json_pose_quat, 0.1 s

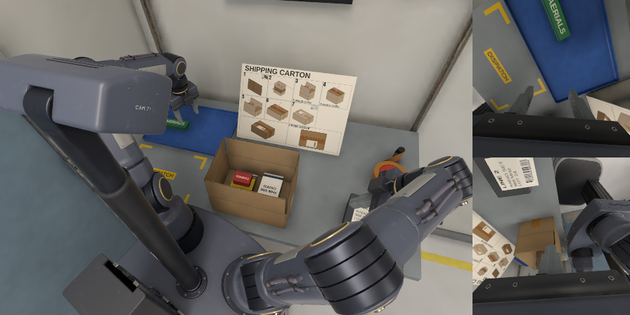R 332 -279 1151, -10 57 -82, -98 -17 0, 0. L 407 387 1040, -1 0 -100, 98 -20 -1, 64. Base. Camera -87 -313 1832, 43 43 -79, 60 -80 -10
{"right": {"position": [0.332, -0.279, 1.151], "rotation": [0.193, -0.730, 0.613, 0.232], "gripper": 0.000}, "left": {"position": [0.407, 0.387, 1.040], "rotation": [0.002, -0.774, -0.634, 0.005], "gripper": 0.064}, "base": [0.000, 0.000, 0.000]}

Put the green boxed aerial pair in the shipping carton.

{"right": {"position": [0.332, -0.278, 1.151]}, "left": {"position": [0.419, 0.442, 1.009], "rotation": [0.003, -0.709, -0.705, 0.001], "gripper": 0.059}}
